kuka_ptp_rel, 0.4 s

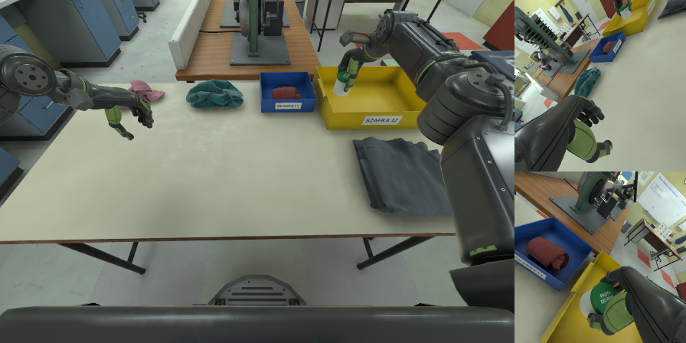R joints 92 20 -92 22 94 -54 -2, 745 -295 136, 0 2 -100, 100 6 0, 46, tips 15 18 124, 21 79 126, 4 79 125, -13 73 122, -27 75 109. L joints 73 71 -63 104 87 -65 -1, 497 315 152, 0 1 -100, -85 53 1, 40, tips 15 -20 124, 21 -74 125, 4 -74 125, -13 -75 122, -27 -77 109. Torso joints 337. Base. Head 0 54. Camera 97 2 516, 58 0 -81, 0 -100 0

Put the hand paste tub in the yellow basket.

R: PTP_REL {A1 -3.70, A2 -0.38, A3 0.89, A4 -0.52, A5 -1.07, A6 3.32, A7 -0.10}
R: GRIP(31.5)
L: PTP_REL {A1 -0.03, A2 0.01, A3 0.00, A4 -0.07, A5 0.05, A6 0.04, A7 -0.09}
L: GRIP(39.9)
